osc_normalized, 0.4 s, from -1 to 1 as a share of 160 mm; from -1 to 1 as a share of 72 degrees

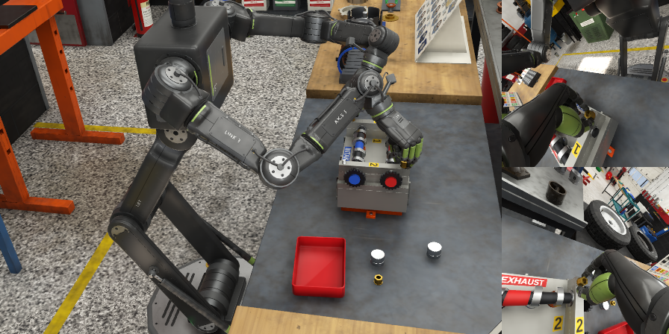R 598 -107 168, 0 1 -100, 92 -39 0, 8, tips 15 30 124, 15 63 126, 6 44 74, -10 40 66, -22 39 59. L 450 107 169, 0 0 -100, 59 81 0, 7, tips 15 -31 124, 16 -63 125, 6 -43 74, -10 -40 66, -21 -39 60. Base. Camera 560 -1371 1026, -23 79 -57, 97 22 -7

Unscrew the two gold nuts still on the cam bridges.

[0.000, 0.000, 0.006, -0.003, -0.004, 0.331, 1.00, 0.016, 0.127, -0.051, 0.025, -0.143, -0.057, 0.001, 0.000, -0.020, 0.000, 0.000, -0.020, 0.005, 0.006, -0.013, -0.013, 0.010, 0.002, -0.002, -0.002, 0.637, 1.00, 0.035, -0.237, -0.116, 0.046, 0.220, -0.125, 0.000, 0.000, -0.022, 0.002, 0.002, -0.019, 0.004, 0.000, -0.021, 0.000, 0.000, 0.000]
